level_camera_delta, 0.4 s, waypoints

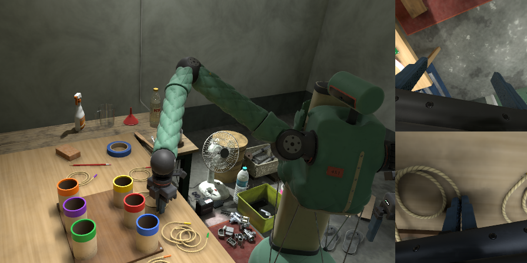R -60 833 959, 0 100 0, 73 0 -68, 5. L 549 574 617, 0 100 0, 100 0 -5, 110. Camera 833, 4 46 89, 100 -9 0

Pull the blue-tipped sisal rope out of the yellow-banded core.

R497350508500500500496 L500500500500500500500
